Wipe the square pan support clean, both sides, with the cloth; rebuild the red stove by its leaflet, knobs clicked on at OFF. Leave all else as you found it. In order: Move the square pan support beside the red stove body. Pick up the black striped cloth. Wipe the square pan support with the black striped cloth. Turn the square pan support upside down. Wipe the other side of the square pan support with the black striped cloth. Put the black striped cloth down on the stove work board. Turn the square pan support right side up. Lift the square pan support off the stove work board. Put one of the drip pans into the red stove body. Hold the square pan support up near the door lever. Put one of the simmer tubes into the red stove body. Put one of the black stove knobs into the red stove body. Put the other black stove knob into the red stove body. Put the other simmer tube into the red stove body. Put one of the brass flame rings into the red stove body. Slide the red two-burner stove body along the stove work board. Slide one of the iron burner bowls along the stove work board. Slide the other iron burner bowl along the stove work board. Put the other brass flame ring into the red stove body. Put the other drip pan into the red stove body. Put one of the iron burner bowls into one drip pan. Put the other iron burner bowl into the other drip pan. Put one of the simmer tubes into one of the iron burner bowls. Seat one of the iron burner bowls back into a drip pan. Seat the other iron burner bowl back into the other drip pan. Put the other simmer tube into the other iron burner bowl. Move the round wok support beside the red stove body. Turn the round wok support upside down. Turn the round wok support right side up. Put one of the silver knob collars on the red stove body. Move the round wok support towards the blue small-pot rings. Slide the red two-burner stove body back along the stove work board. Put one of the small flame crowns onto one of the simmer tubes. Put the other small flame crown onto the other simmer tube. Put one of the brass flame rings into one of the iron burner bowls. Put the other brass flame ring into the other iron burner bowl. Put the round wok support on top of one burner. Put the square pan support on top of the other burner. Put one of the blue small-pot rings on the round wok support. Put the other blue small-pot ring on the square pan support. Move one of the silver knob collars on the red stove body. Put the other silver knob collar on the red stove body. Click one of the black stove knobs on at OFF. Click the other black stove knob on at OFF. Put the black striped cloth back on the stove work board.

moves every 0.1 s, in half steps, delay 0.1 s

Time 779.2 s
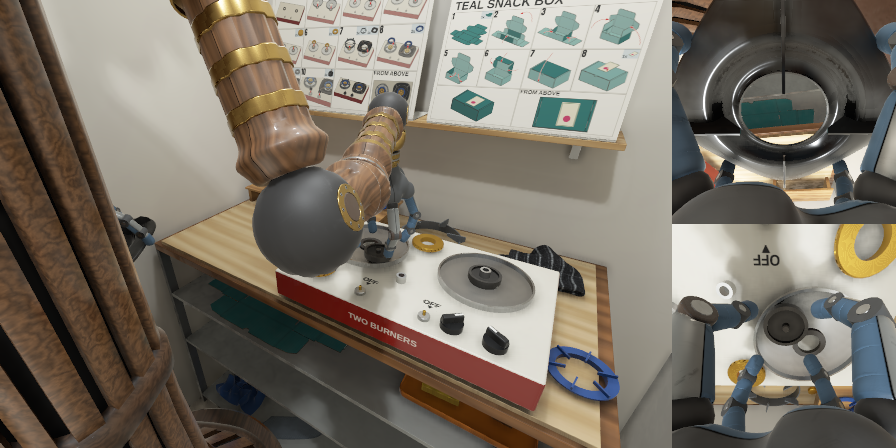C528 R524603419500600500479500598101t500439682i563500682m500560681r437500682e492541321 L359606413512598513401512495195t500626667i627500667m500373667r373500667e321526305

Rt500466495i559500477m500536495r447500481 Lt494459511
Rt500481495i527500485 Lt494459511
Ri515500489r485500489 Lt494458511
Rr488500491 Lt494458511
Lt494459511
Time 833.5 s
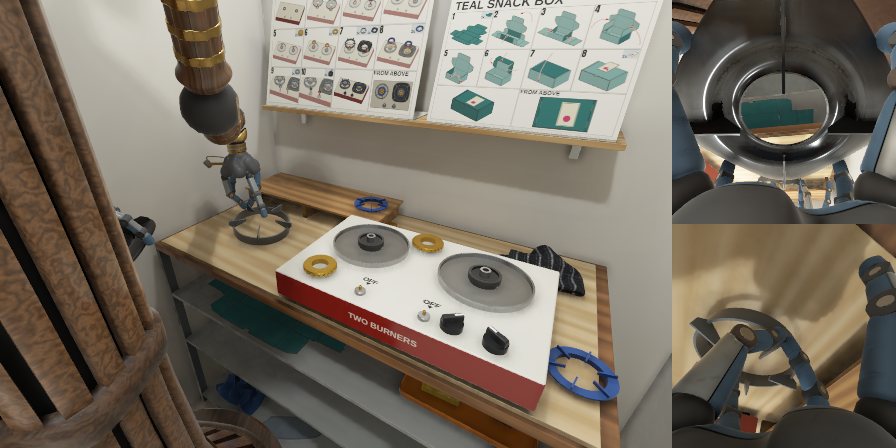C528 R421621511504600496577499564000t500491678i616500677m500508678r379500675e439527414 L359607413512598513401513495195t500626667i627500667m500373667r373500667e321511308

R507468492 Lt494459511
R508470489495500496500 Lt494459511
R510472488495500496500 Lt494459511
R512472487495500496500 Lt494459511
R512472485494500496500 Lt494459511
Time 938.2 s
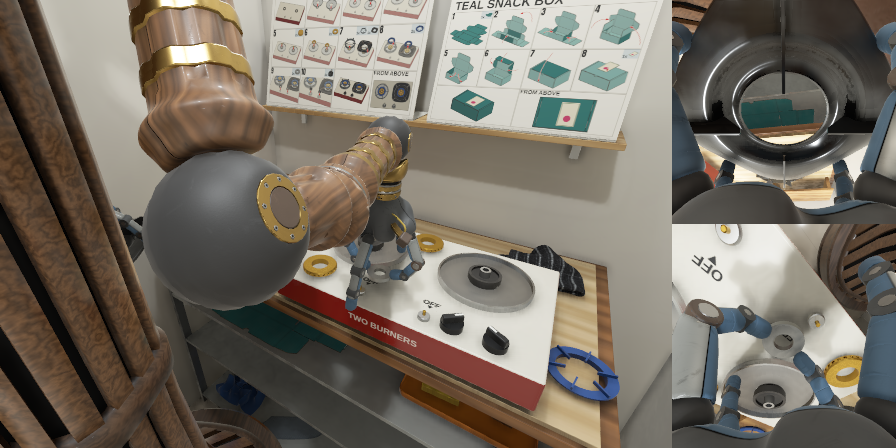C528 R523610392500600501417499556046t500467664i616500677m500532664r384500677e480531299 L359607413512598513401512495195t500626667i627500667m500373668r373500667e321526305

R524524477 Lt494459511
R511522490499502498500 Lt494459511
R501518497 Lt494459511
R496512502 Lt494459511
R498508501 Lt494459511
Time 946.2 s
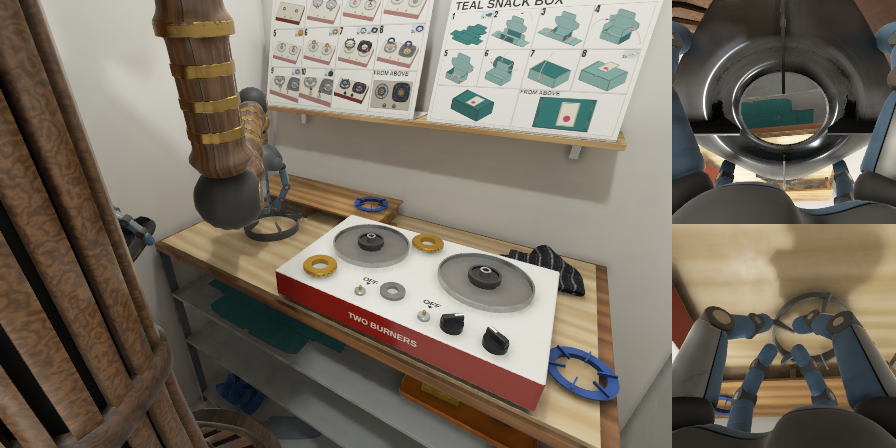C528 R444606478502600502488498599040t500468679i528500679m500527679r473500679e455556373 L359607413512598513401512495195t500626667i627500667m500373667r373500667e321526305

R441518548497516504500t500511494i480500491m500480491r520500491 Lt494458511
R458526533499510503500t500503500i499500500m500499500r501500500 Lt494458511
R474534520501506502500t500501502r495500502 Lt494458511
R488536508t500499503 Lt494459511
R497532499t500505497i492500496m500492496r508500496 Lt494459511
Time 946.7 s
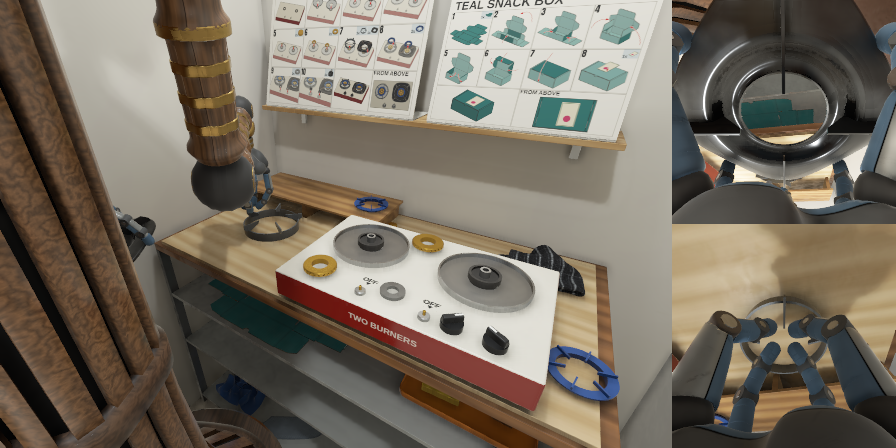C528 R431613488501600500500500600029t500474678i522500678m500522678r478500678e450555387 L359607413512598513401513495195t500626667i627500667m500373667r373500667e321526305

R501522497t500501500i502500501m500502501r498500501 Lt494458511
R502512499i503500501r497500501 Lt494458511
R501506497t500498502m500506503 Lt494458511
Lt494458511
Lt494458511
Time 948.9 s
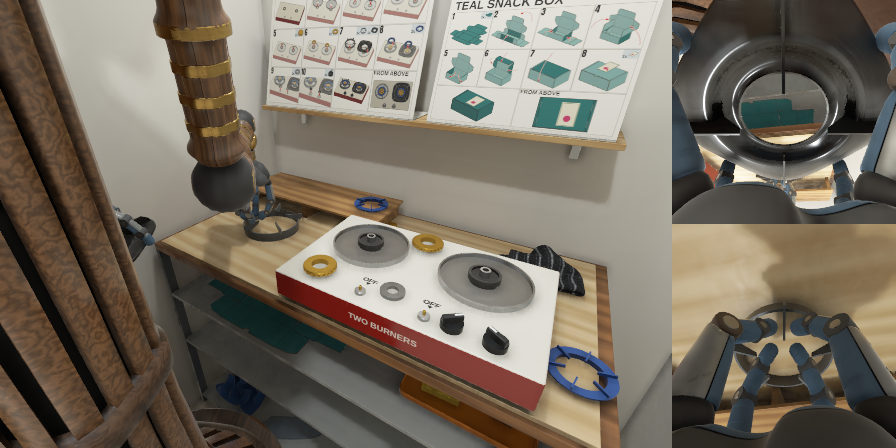C528 R432622488500600499500501600030t500475679i525500679m500525679r475500679e450555386 L359607413512598513401513495195t500626667i627500667m500373667r373500667e321526305

R499524498 Lt494459511
R501514497 Lt494459511
R500508496 Lt494458511
R501502497 Lt494458511
Lt494458511
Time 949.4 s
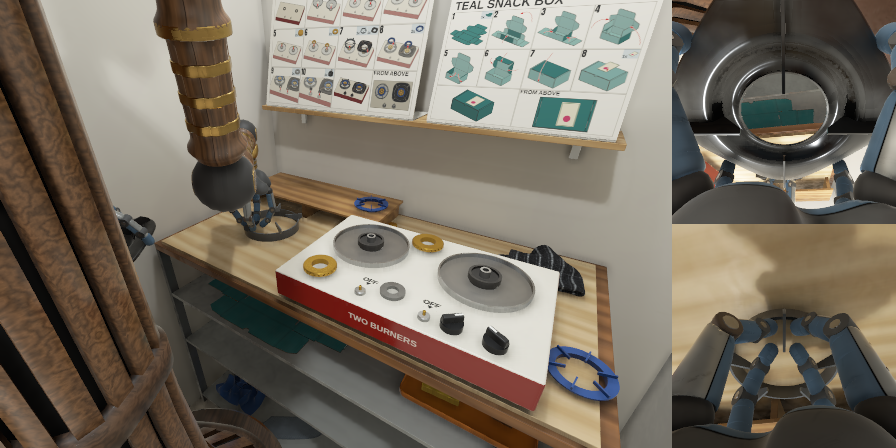C528 R432628488500600499500501600030t500475679i525500679m500525679r475500679e450555386 L359607413512598513401513495195t500626667i627500667m500373667r373500667e321526305

Rt500503500i497500500m500496500r503500500 Lt494458511
Rt500505500i496500500m500495500r504500500 Lt494458511
Ri496500500m500495500r504500500 Lt494458511
Rt500505500i495500500m500494500r505500500 Lt494458511
Rt500505500i495500500m500495500r505500500 Lt494458511
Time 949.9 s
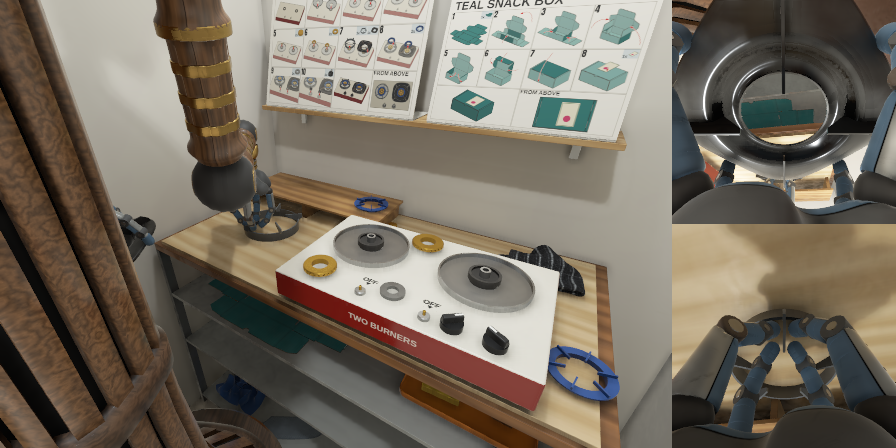C528 R432628488500600499500501600020t500480679i521500679m500520679r479500679e450555386 L359607413512598513401513495195t500626667i627500667m500373667r373500667e321526305

Rt500505500i495500500m500494500r505500500 Lt494458511
Rt500505500i495500500m500494499r505500500 Lt494459511
Rt500505500i495500500m500494499r505500500 Lt494459511
Rt500500499i495500500m500499499r505500500 Lt494458511
Rt500503498i496500498m500495497r503500498 Lt494458511
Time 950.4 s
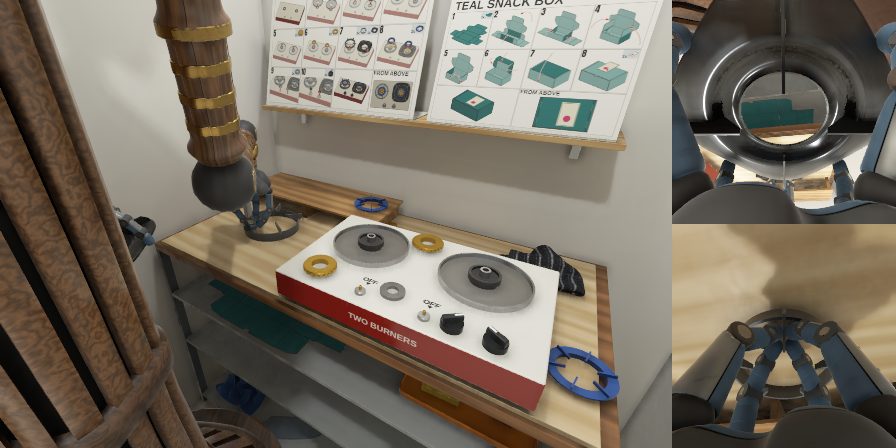C528 R432628488500600499500501600009t500486680i515500680m500514680r485500680e450555386 L359607413512598513401513495195t500626667i627500667m500373667r373500667e321526305

Rt500518489i475500483m500473482r525500483 Lt494458511
Rt500532478i458499464m499456464r542501465 Lt494458511
Rt500537469i451499451m499449451r548501453 Lt494458511
Ri452499453 Lt494458511
Rt500535470i452498453m498451452r546501455 Lt494458511
R499490498502500499500t500535472 Lt494458511
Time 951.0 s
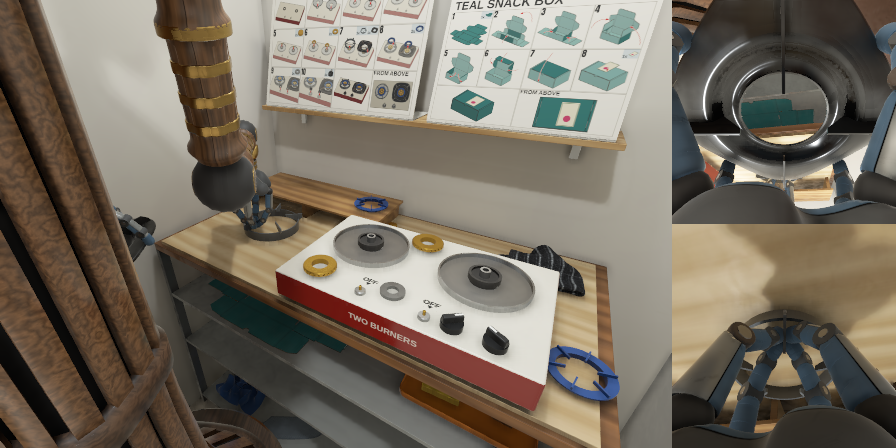C528 R432629488500600499500501600001t500490677i511501677m502511677r490499677e450555386 L359607413512598513401513495195t500626667i627500667m500373667r373500667e321526305

R498482496503500496500 Lt494458511
R498472496504500495500 Lt494459511
R500462496506500495500 Lt494459511
R498448496506500495500 Lt494458511
R499438498504500495500 Lt494458511
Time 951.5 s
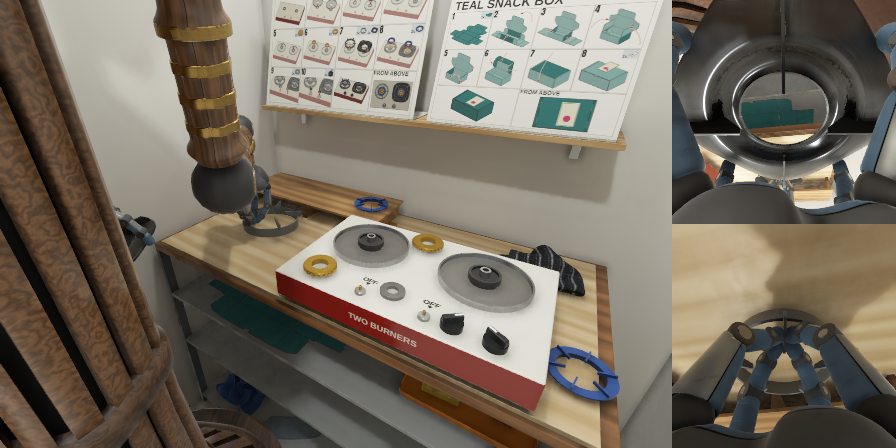C528 R432623488502600502500498600001t500490677i511501677m501511678r490499677e450555384 L359607413512598513401513495195t500626667i627500667m500373667r373500667e321526305

R504436503503500496500 Lt494458511
R509442509503498496500i453497454r546502456 Lt494458511
R519454520501494497500 Lt494458511
R530466532502492499500 Lt494458511
R538478543502488499500 Lt494458511
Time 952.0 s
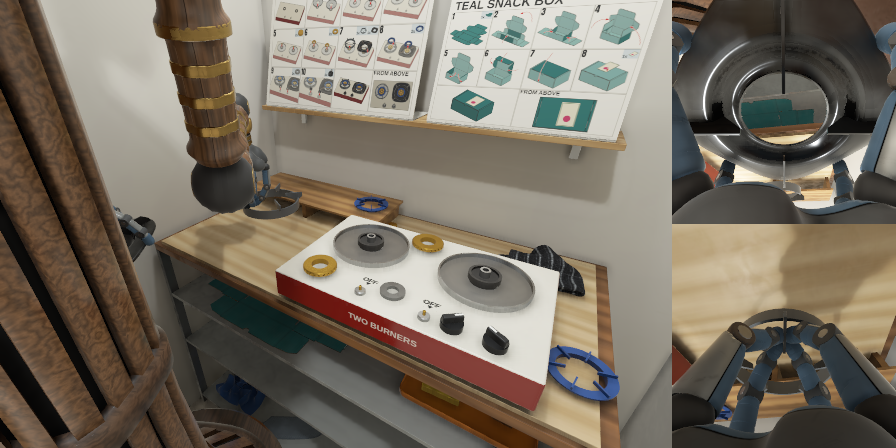C528 R434609490504600504498496600001t500490677i511501677m501511678r490499677e450555386 L359607413512598513401513495195t500626667i627500667m500373667r373500667e321526305

R544486551502486499500 Lt494458511
R550492553501486497500 Lt494458511
R551494555501488497500t501534472i452496454m497451452r545503456 Lt494458511
R549496556502488499500e493486548 Lt494459511
R550496553504490498500e493484548 Lt494459511
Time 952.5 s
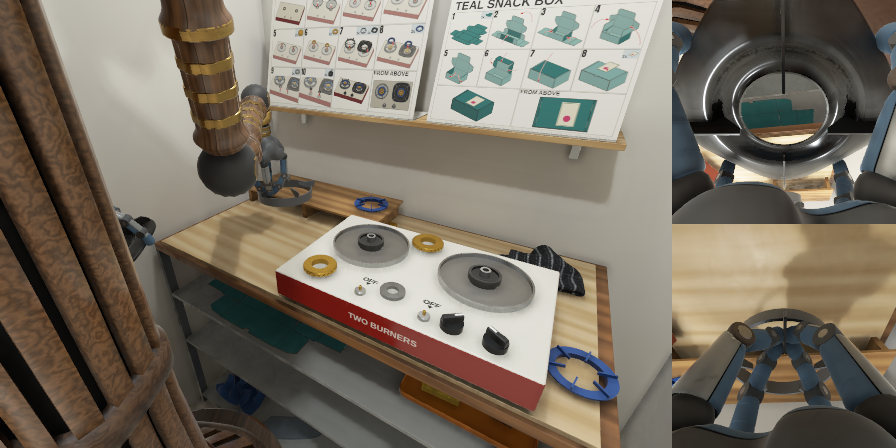C528 R446606504504600504486497599001t500490677i511501677m501511678r490499677e449552399 L359607413512598513401513495195t500626667i627500667m500373667r373500667e321526305

R547498552504492498500 Lt494458511
R549498556504492498500 Lt494458511
R549500556504492498500 Lt494458511
R547498552504492498500 Lt494458511
R543498545504494498500t501534472i452495453 Lt494458511
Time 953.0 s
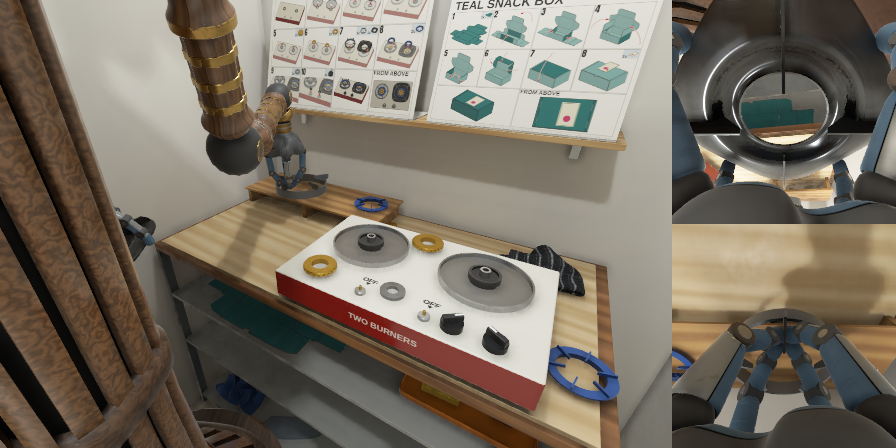C528 R459607520503600505477496597001t500490677i511501677m501511678r490499677e449546413 L359607413512598513401513495195t500626667i627500667m500373667r373500667e321526305

R534496536504494498500 Lt494458511
R522496525 Lt494458511
R514496513 Lt494458511
Lt494458511
Lt494459511
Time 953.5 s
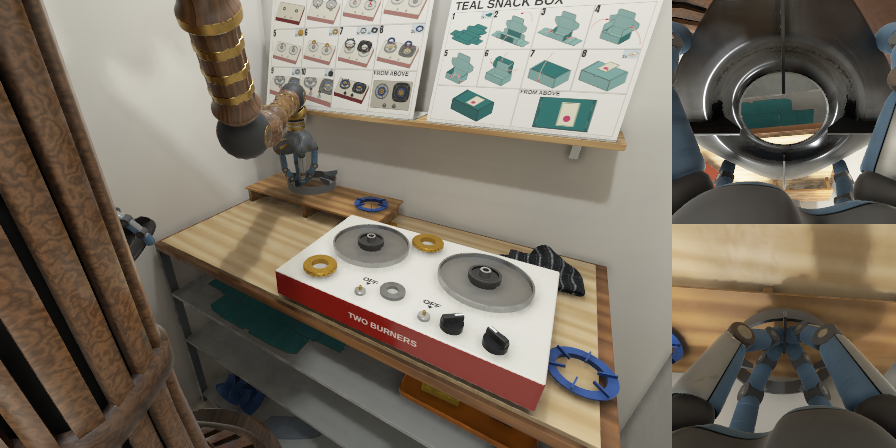C528 R468607529503600505473496596001t500490677i511501677m501511678r490499677e452541422 L359607413512598513401512495195t500626667i627500667m500373667r373500667e321525305

R499496498t501534472i452494453m496451452r545504456 Lt494459511
Lt494458511
Lt494458511
R499500498 Lt494458511
R499506498504498498500 Lt494458511
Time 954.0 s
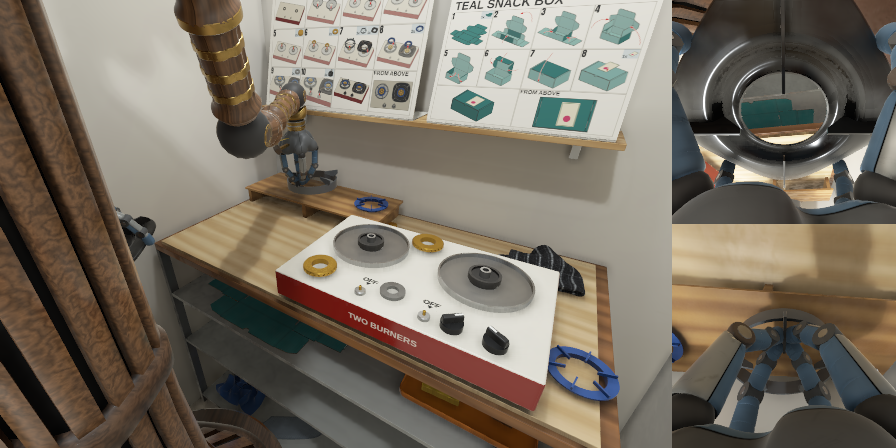C528 R468608530503600505473496596001t500490677i511501677m501511678r490499677e452541422 L359607413512598513401512495195t500626667i627500667m500373667r373500667e321525305

R499514498 Lt494458511
R501518497 Lt494458511
R501516497t501534472r545505456 Lt494458511
R499510498t501534472i452493453 Lt494458511
R500504500t501534472 Lt494458511
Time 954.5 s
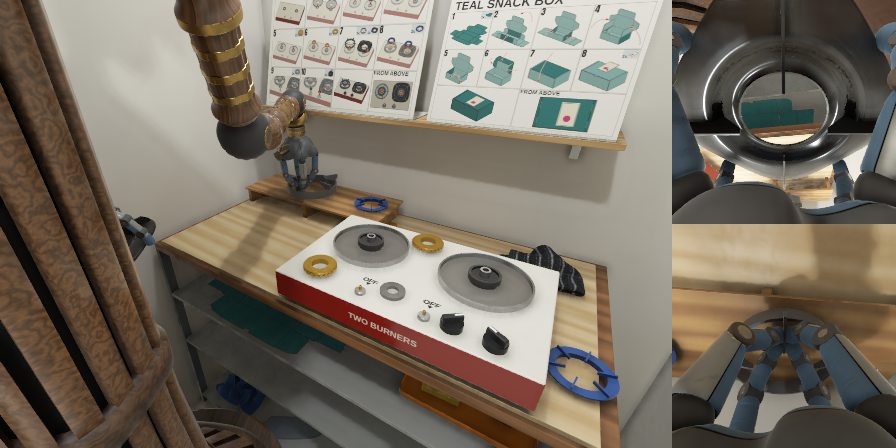C528 R468613530504600506472495596001t500490677i511501677m501511678r490499677e452542422 L359607413512598513401512495195t500626667i627500667m500373667r373500667e321525305

R500502500t501534472 Lt494459511
R501498497t501534472 Lt494459511
Rt501534472 Lt494458511
Rt501534472r545506456 Lt494458511
Rt502534472 Lt494458511
Rt502534472m495451451 Lt494458511
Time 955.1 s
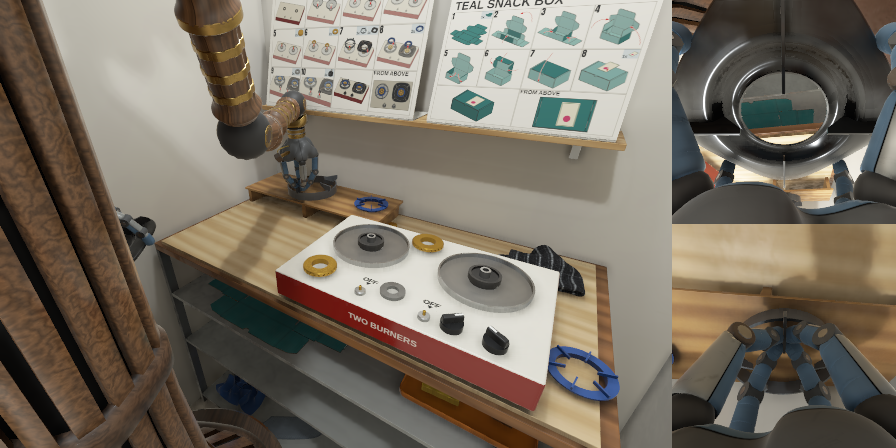C528 R468613530504600506472495596001t500490677i511501677m501511678r490499677e452542422 L359607413512598513401512495195t500626667i627500667m500373667r373500667e321525305

R499498498t502534472i452492453 Lt494458511
Rt502534472 Lt494458511
R499498498t502534472m495451452 Lt494458511
R501500497t501524483i465497472m497464471r533503474 Lt494458511
R501500497t500506497i491498495m499490495r509501495 Lt494458511
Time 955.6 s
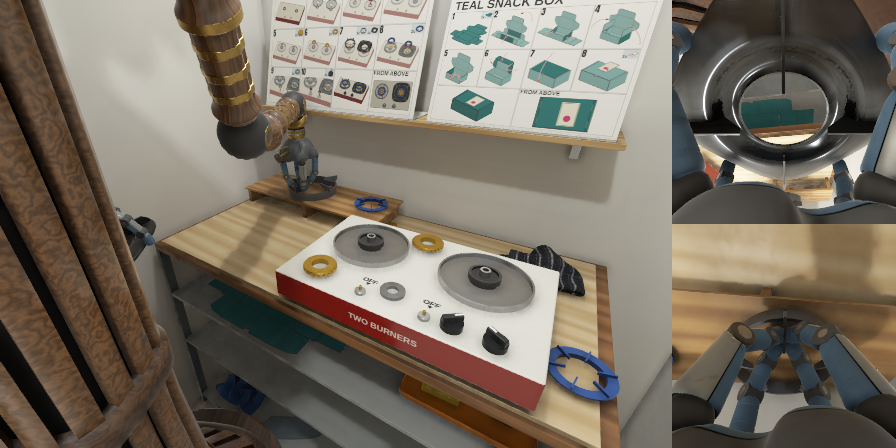C528 R467614530504600506472495596001t500490677i511501677m501511678r490499677e452542422 L359607413512598513401512495195t500626667i627500667m500373667r373500667e321525305

R501500497500500500500t500499500i501500500m500501500r499500500 Lt494459511
Rt500499500 Lt494459511
Rt500499499i501499499m499501499r499501499 Lt494458511
Rt500498499i501499499m499501499r498501499 Lt494458511
Rt500493500i506499500m499507500r493501500 Lt494458511
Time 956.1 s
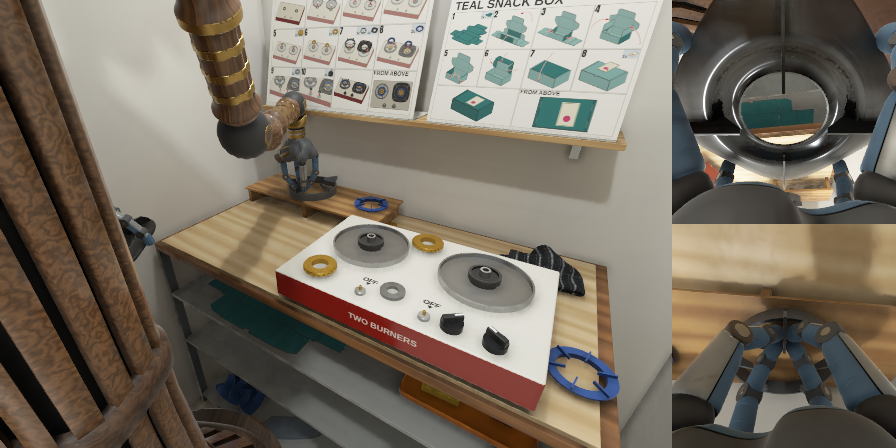C528 R468614530504600506472495596008t500487678i514502678m502514678r487499677e452541422 L359607413512598513401513495195t500626667i627500667m500373667r373500667e321526305

Rt500488500i511499500m498512500r488501501 Lt494458511
Rt500490501i511499501m499511501r489501502 Lt494458511
Rt500495501i506499501m499506501r494500502 Lt494458511
R499494498r498500501 Lt494458511
R498478496i500499500m500498499r502500499 Lt494458511
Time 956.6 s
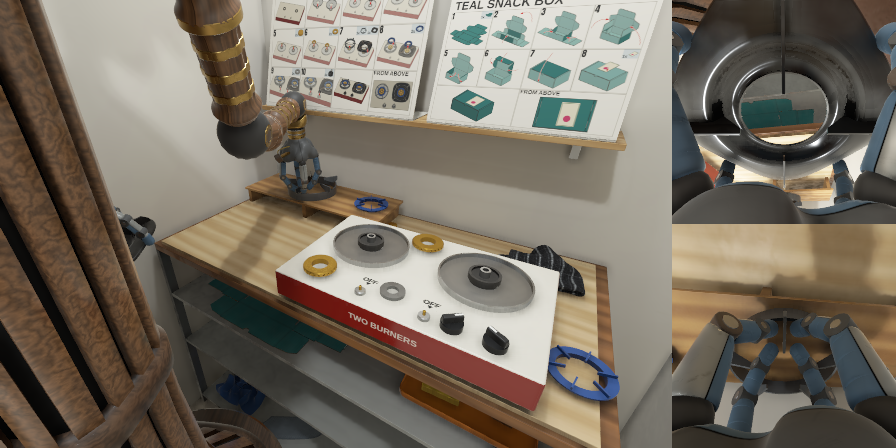C528 R468614530504600506472495596029t500476678i524500678m500525679r475500679e452542422 L359607413512598513401513495195t500626667i627500667m500373667r373500667e321526305

R501464497t500499501i501500501m500500501r499500500 Lt494458511
R501458497m500500501r499500500 Lt494458511
R500460496t500495501i505500501m500505501r494500501 Lt494459511
R501474484502498499500t500490500i510500500m500510499r489500500 Lt494459511
R502486468504498498500t500485500i515500500m500515499r485500500 Lt494458511
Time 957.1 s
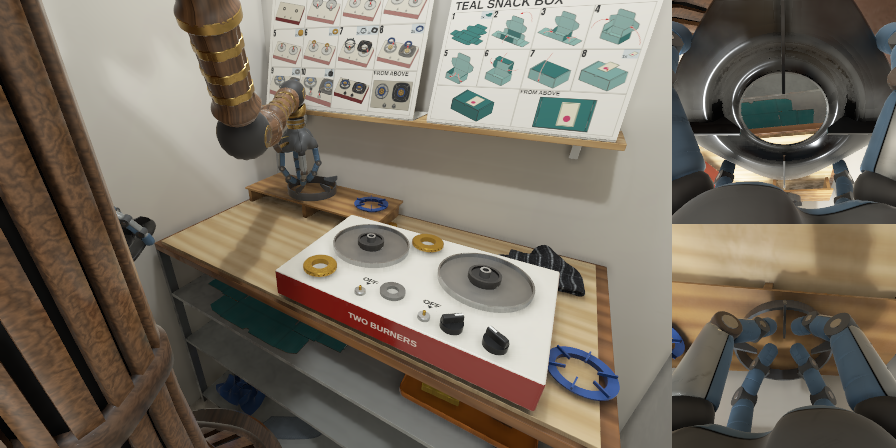C528 R468605529504600507472495596035t500472679i527500679m500527679r473500679e452542422 L359607413512598513401513495195t500626667i627500667m500373667r373500667e321526305

R504488446504500498500t500484500i518500500m500518500r483500500 Lt494458511
R504484424505500497500t500483499i518500500m500519500r482500500 Lt494458511
R505480405507500496500t500483499i518500500m500519500r482500500 Lt494458511
R510478396507500496500t500483500i518500500m500518500r481500500 Lt494458511
R519482396505502497500t500483500i519500500m500518500r481500500 Lt494458511
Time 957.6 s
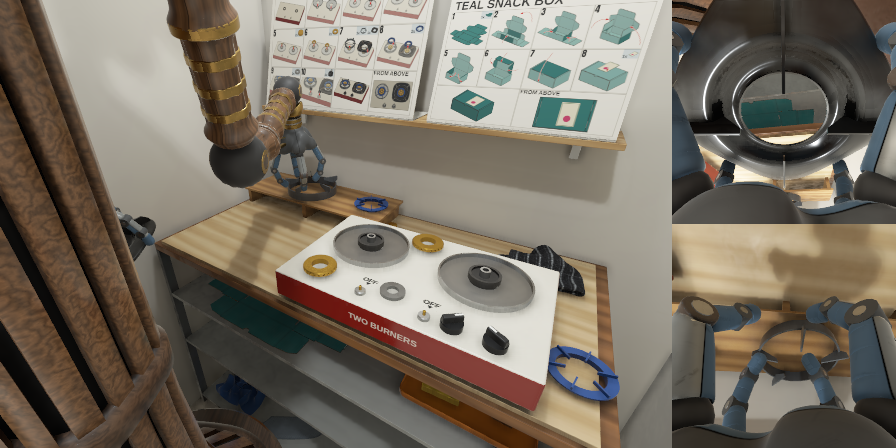C528 R469600511507599513471490595088t500446678i553500679m500553679r447500679e453550404 L359607413512598513401513495195t500626667i627500667m500373667r373500667e321526305

R530488400504502498500t500483500i519500500m500518500r481500500 Lt494458511
R543494404t500482500i519500500m500519500r482500500 Lt494458511
R554498407500502500500t500482500i518500500m500519500r482500500 Lt494458511
R561500408497504499500t500483500i518500500m500518500r482500500 Lt494458511
R562502410496504500500t500483500i518500500m500518500r482500500 Lt494459511
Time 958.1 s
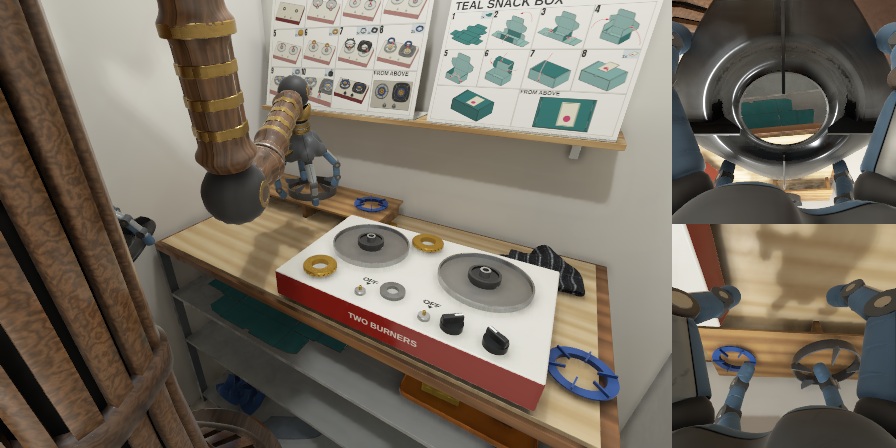C528 R479598485508598516473487595145t500417679i582500679m500582679r419500679e457556377 L359607413512598513401513495195t500626667i627500667m500373667r373500667e321526305

R564502409496504502500t500485501i518500500m500518500r482500500 Lt494459511
R564500409t500482500i518500500m500518500r482500500 Lt494458511
R565500411498502501500i514500500m500513500r486500500 Lt494458511
R564502414497504499500t500492499i507500499 Lt494458511
R567502416496504500500m500502500r498500500 Lt494458511
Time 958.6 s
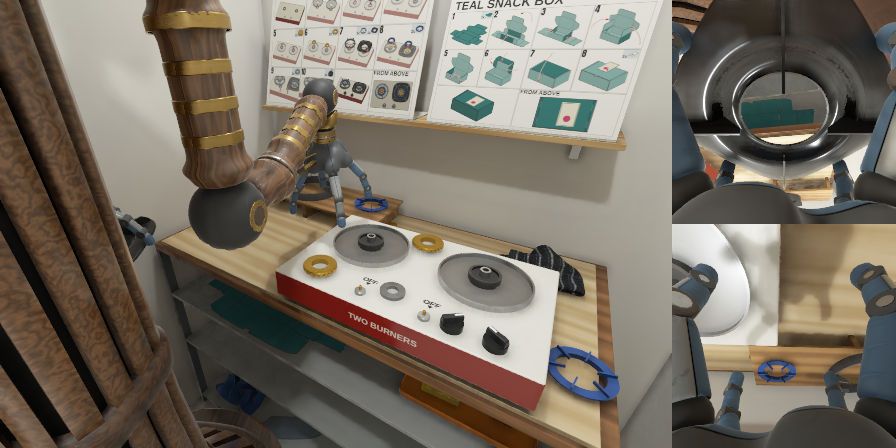C528 R497598461507599514475488596195t500392679i609500679m500609679r391500679e459556358 L359607413512598513401513495195t500626667i627500667m500373667r373500667e321526305

R571500419495502498500e506494454 Lt494458511
R575500423496502497500e507494461 Lt494458511
R579498426496502497500 Lt494458511
R579498426496502497500 Lt494458511
R577500427495502496500 Lt494458511
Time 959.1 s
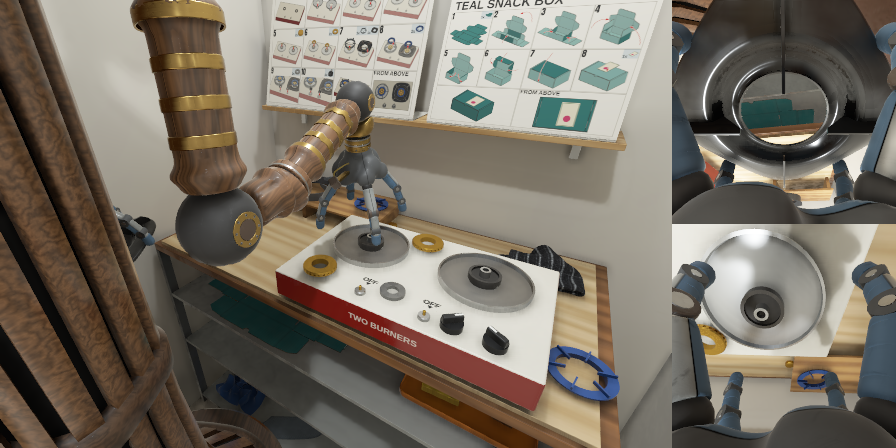C528 R517599439509599510477492597195t500390678i610500679m500610679r390500679e460555346 L359607413512598513401513495195t500626667i627500667m500373667r373500667e321526305

R578500429495502496500 Lt494459511
R580500428494502496500 Lt494459511
R580500428 Lt494458511
R578498429496502497500 Lt494458511
R578498429495502496500 Lt494458511
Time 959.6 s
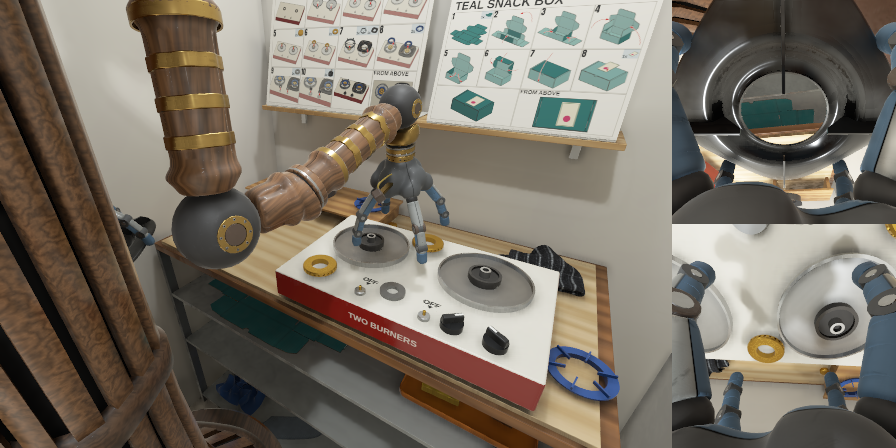C528 R539599419510599507478496597195t500390678i610500679m500610679r390500679e460554343 L359607413512598513401512495195t500626667i627500667m500373667r373500667e321526305

R578498429495504496500 Lt494458511
R578498429495504496500 Lt494458511
R581498430495502496500 Lt494458511
R583500430495502496500 Lt494458511
R580500437 Lt494458511
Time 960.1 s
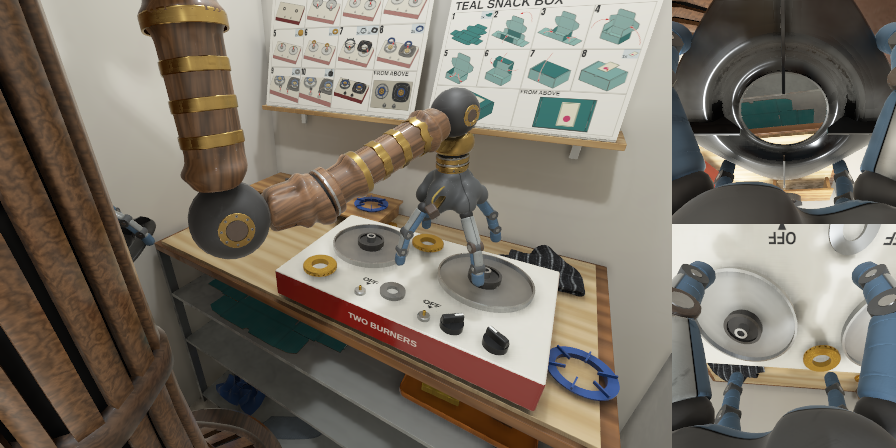C528 R561599399512599504480499598195t500390678i610500679m500610679r390500679e462555351 L359606413512598513401512495195t500626667i627500667m500373667r373500667e321526305

R571500446495502498500 Lt494458511
R564500454 Lt494458511
R563502457495500498500 Lt494459511
R567502455496500500500 Lt494459511
R570500453496502500500 Lt494458511
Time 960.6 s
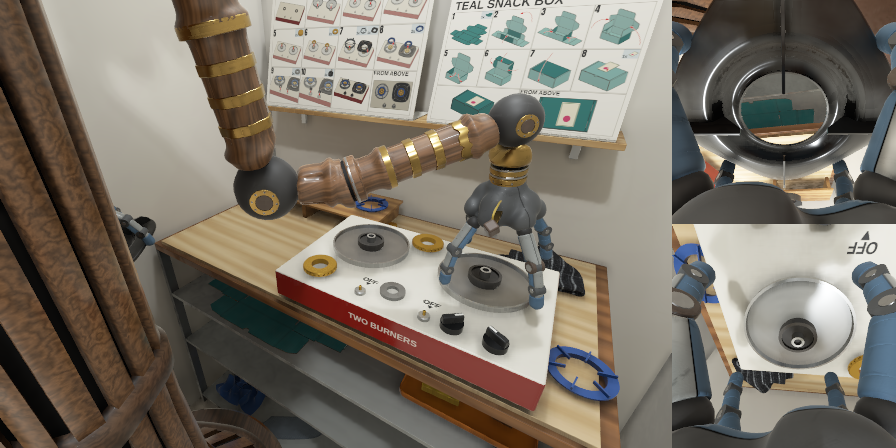C528 R580600385511599502480501598195t500390678i610500679m500610679r390500679e469555380 L359607413512598513401512495195t500626667i627500667m500373667r373500667e321526305

R574498451495502498500 Lt494458511
R576498447493502499500 Lt494458511
R582498445e594460539 Lt494458511
R586500440496500500500e601454527 Lt494458511
R588500439496500500500 Lt494458511
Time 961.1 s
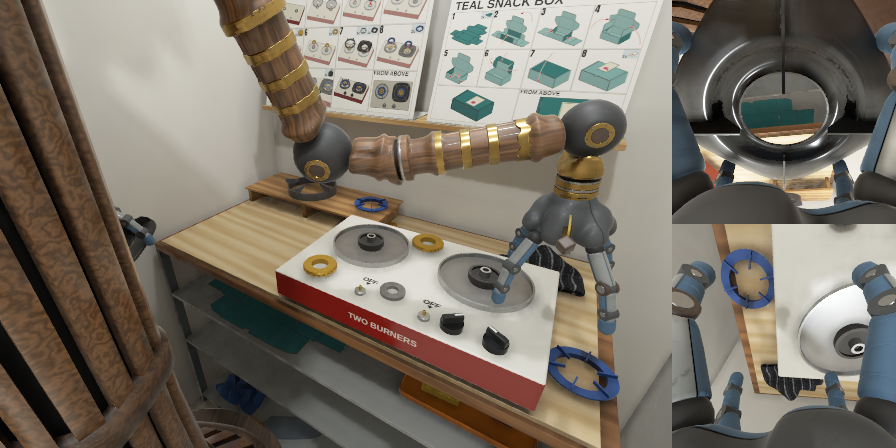C528 R601601370509600499480502598195t500390678i610500679m500610679r390500679e492546398 L359607413512598513401512495195t500626667i627500667m500373667r373500667e321526305

R588498439494502501500 Lt494458511
R577504445 Lt494458511
R562512455495500498500 Lt494459511
R543524469 Lt494459511
R525532483 Lt494458511
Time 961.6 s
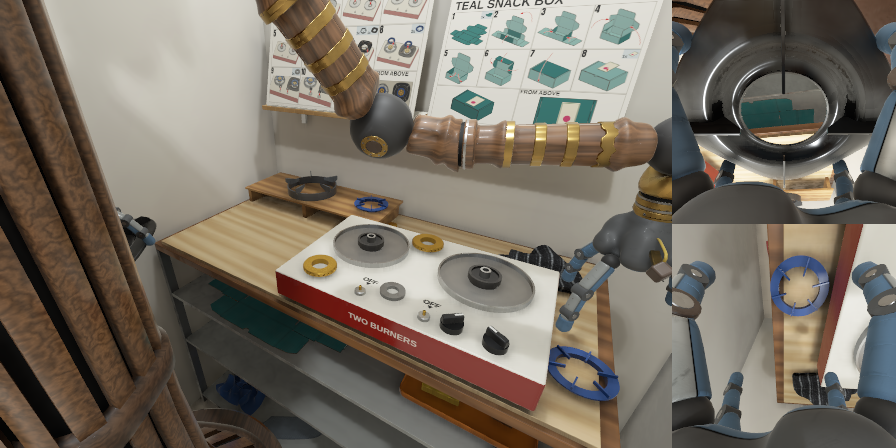C528 R621604356506600497480505598195t500390678i610500679m500610679r390500679e518533395 L359606413512598513401512495195t500626667i627500667m500373667r373500667e321526305

R510538493 Lt494458511
R502542499 Lt494458511
R496538502e501500497 Lt494458511i432499513
R496532502 Lt494458511
R497522504 Lt494458511r562500512
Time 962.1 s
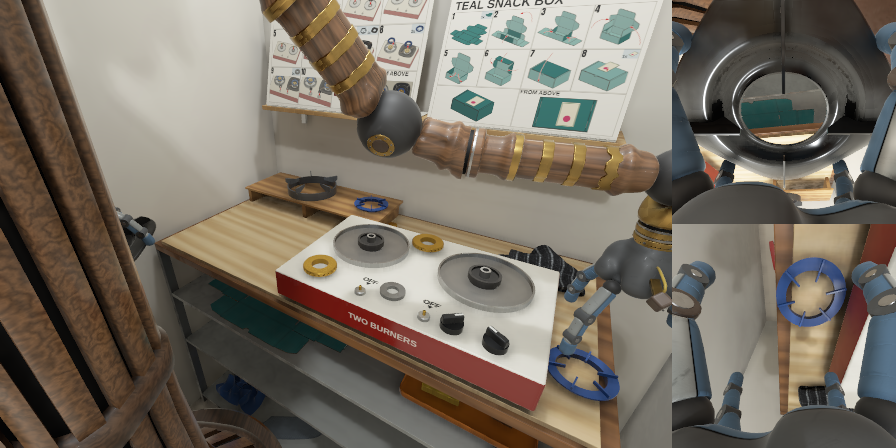C528 R623615355507600496480506598195t500390678i610500679m500610679r390500679e521532392 L359606413512598513401512495195t500626667i627500667m500373667r373500667e321526305

R496514500 Lt494458511
Lt494458511
R497500499 Lt494458511
Lt494458511
Lt494458511
Lt494458511
Lt494458511
Lt494458511
R496496502 Lt494458511
Lt494458511
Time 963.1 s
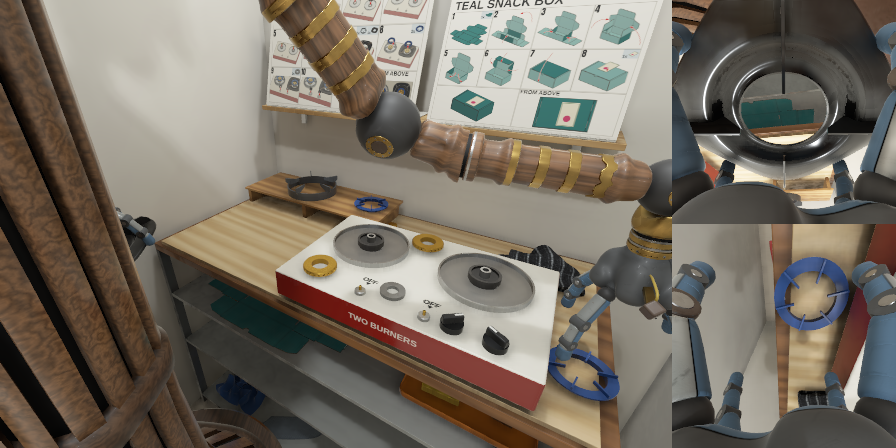C528 R623618355507600496480506598195t500390678i610500679m500610679r390500679e520532391 L359607413512598513401512495195t500626667i627500667m500373667r373500667e321526305

Lt494458511
Lt494458511
Lt494458511
Lt494458511
R496498500 Lt494458511
Lt494458511
R492498502 Lt494458511
R488498504 Lt494458511
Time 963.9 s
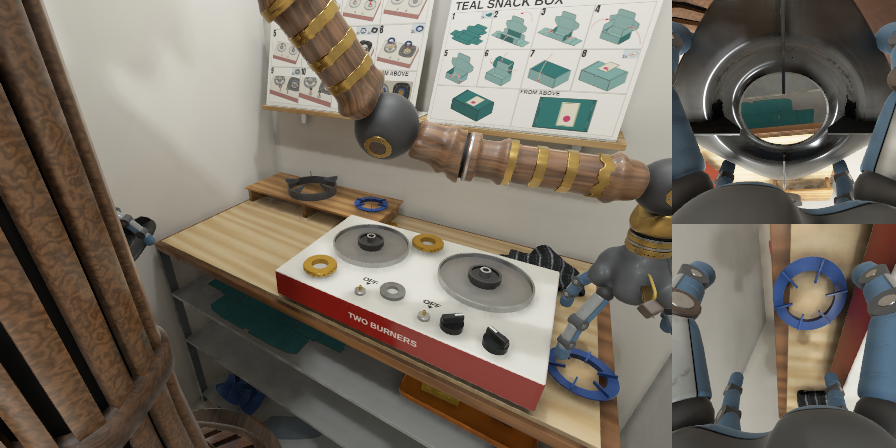C528 R622618355508600496480506598195t500390678i610500679m500610679r390500679e519533392 L359607413512598513401512495195t500626667i627500667m500373667r373500667e321526305

R486498507 Lt494458511
R482498509 Lt494458511r563499512
R476498515 Lt494458511
R469500518m502502499 Lt494459511r562499512
R461502524i506505499m505505498 Lt494459511m502565513
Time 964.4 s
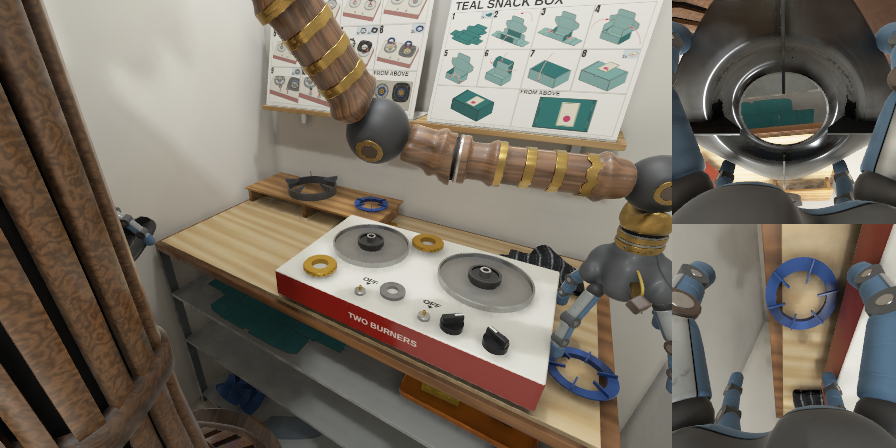C528 R619618357508600495481506598195t500390678i605496680m495605680r390500679e515535393 L359606413512598513401512495195t500626667i627500667m500373667r373500667e321526305

R452504529i510506498m506509497 Lt494458511
R444506535i516514495m510514495 Lt494458511r563499512
R438506541i523519493m515520494 Lt494458511
R439506543i526521491m518524492e444528509 Lt494459511
R444506540i525519491m516523492e448524509 Lt494459511
